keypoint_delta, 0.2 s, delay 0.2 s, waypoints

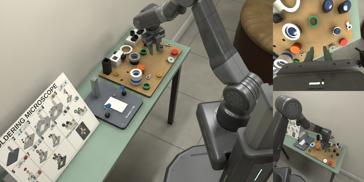R 84 1155 1226, 11 99 -4, 81 -6 59, 32. Base. Camera 1236, -1 77 64, 100 1 0

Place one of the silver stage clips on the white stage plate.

R528505544512499491496500508 B499500500
